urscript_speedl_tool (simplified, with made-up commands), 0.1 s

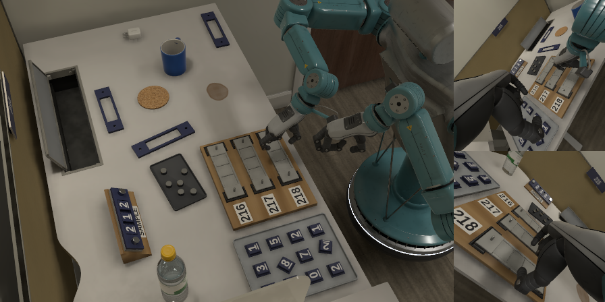R 148 1166 929, 0 100 0, -94 0 -33, 35, tips 15 12 111, 15 82 112, 6 43 71. L 264 999 781, 0 100 0, 100 0 -3, 36, tips 15 -12 112, 15 -82 113, 6 -44 74. Base. Camera 1228, 0 79 62, 100 0 0

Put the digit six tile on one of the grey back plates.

right: speedl(in_tool([-0.001, -0.001, -0.042, 0.00, 0.00, 0.00]), a=5)
right: rq_move(162)
right: set_thumb([0.000, 0.000, 0.000])
right: set_index([0.000, 0.000, 0.000])
right: set_middle([0.000, 0.000, 0.000])
left: speedl(in_tool([0.000, 0.000, 0.000, 0.00, 0.00, 0.00]), a=5)
left: rq_move(160)
left: set_thumb([0.000, 0.000, 0.000])
left: set_index([0.000, 0.000, 0.000])
left: set_middle([0.000, 0.000, 0.000])
set_base([0.000, 0.000, 0.00])
